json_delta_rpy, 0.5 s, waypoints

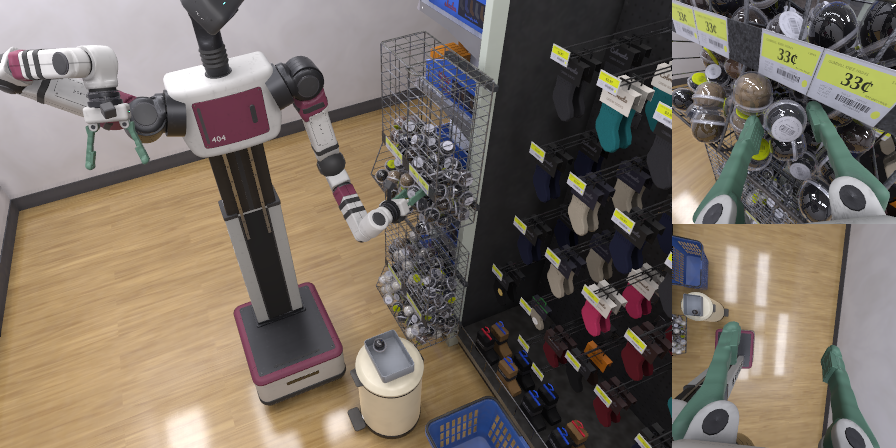R 252 -280 1382, 41 -16 -90, -16 -98 10, 100. L 208 482 962, -48 86 -15, 73 49 47, 56. Camera 1276 -99 1990, -70 21 -69, 36 93 -9

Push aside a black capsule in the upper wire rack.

{"right": {"position": {"x": -0.1, "y": 0.0, "z": 0.1}}, "left": {"position": {"x": -0.1, "y": 0.4, "z": -0.7}, "rotation": {"roll": -0.1, "pitch": 0.0, "yaw": 0.0}, "grip": 0.45}}
